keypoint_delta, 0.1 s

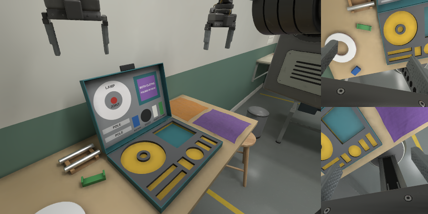R 246 86 733, 0 100 0, 90 0 43, 110. L -208 68 454, -6 99 11, 93 1 37, 110. Base. Camera 546, 1 47 88, 100 -2 0

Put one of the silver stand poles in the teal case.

R500500500 L466528455497500502491495519 B500500500
